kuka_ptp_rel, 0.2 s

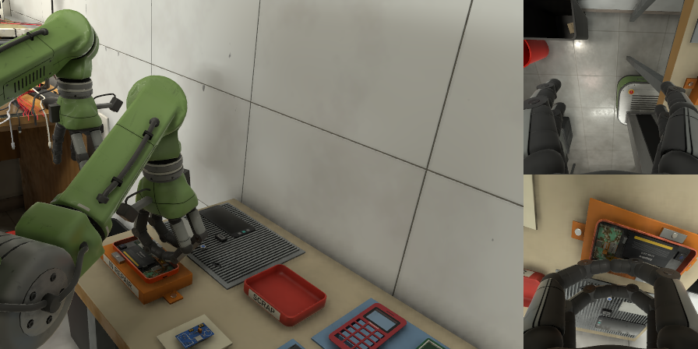R joints -32 -10 51 75 120 142 46, 449 10 777, 11 -1 -99, -30 95 -5, 0, tips 18 -6 131, 18 6 131, -18 5 130, -18 -5 130. L joints 17 -38 94 55 57 -144 131, 421 299 826, 0 0 -100, 0 -100 0, 126, tips 18 74 147, 18 -74 147, -18 -74 147, -18 74 147. Torso joints 613. Base. Camera 103 -520 1205, 65 65 -40, 73 -67 10

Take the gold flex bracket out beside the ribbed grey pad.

R: PTP_REL {A1 -0.04, A2 -0.45, A3 2.16, A4 -0.68, A5 -1.70, A6 2.16, A7 -1.71}
R: SET_thumb({thumb_x 0.0, thumb_y -2.6, thumb_z 1.9})
R: SET_index({index_x 0.0, index_y 1.0, index_z 1.1})
R: SET_middle({middle_x 0.0, middle_y 1.0, middle_z 0.0})
R: SET_ring({ring_x 0.0, ring_y -1.0, ring_z 1.0})
